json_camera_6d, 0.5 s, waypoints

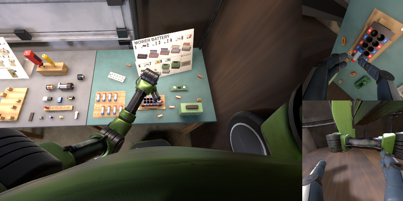R 229 248 459, 3 -25 -97, 9 97 -24, 126, tips 0 -75 146, 12 74 147, -12 74 147. L 26 -19 879, 27 61 75, -41 -63 66, 25, tips 0 22 146, 12 -20 147, -12 -21 147. Base. Head -7 68. Camera 1794, 0 -37 -93
{"right": {"position": [0.229, 0.248, 0.459], "rotation": [-0.995, 0.082, -0.057, 0.094, 0.965, -0.244], "gripper": 0.126, "thumb": [0.000, -0.075, 0.146], "index": [0.012, 0.074, 0.147], "middle": [-0.012, 0.074, 0.147]}, "left": {"position": [0.026, -0.019, 0.879], "rotation": [-0.869, 0.488, -0.079, -0.412, -0.626, 0.662], "gripper": 0.025, "thumb": [0.000, 0.022, 0.146], "index": [0.012, -0.020, 0.147], "middle": [-0.012, -0.021, 0.147]}, "base": [0.000, 0.000, 0.000], "head": [-0.120, 1.191]}

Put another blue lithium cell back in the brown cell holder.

{"right": {"position": [0.229, 0.249, 0.459], "rotation": [-0.995, 0.083, -0.055, 0.094, 0.965, -0.245], "gripper": 0.126, "thumb": [0.000, -0.075, 0.146], "index": [0.012, 0.074, 0.147], "middle": [-0.012, 0.074, 0.147]}, "left": {"position": [0.027, -0.009, 0.899], "rotation": [-0.998, 0.056, -0.014, -0.057, -0.925, 0.375], "gripper": 0.025, "thumb": [0.000, 0.021, 0.146], "index": [0.012, -0.021, 0.147], "middle": [-0.012, -0.021, 0.147]}, "base": [0.000, 0.000, 0.000], "head": [-0.121, 1.189]}
